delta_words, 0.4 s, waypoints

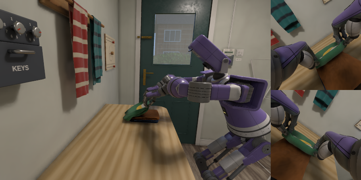R 109 326 1111, -26 96 -5, -96 -26 -2, 0, tips 13 43 122, 22 57 125, 4 59 125, -12 52 122. L 97 326 981, -23 96 16, 94 26 -23, 0, tips 17 -42 123, 16 -58 126, 4 -55 124, -13 -50 122. Base. Camera 449, 0 21 98, 100 -2 0

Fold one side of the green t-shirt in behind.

R right 23 down 16 near 2 tipleft 1 close 1t506523489i497484493m500491496r500501500 L right 23 down 17 near 2 tipaway 0t501475488i504520492m500507497r500500500 B500500500
